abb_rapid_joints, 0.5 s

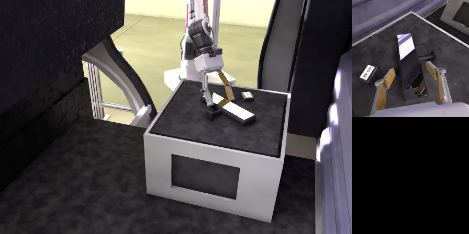R joints 28 16 100 -146 -33 -65, 604 -218 316, 63 1 -77, 17 -98 14, 100. Camera 1581 -912 994, -75 39 -54, 46 89 0
MoveAbsJ [28.2,16.0,100.2,-145.9,-32.9,-65.0], vmax, fine, tool0;
g_MoveTo 99.5;

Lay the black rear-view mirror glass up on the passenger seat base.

MoveAbsJ [29.6,11.5,99.6,-148.9,-37.8,-62.1], vmax, fine, tool0;
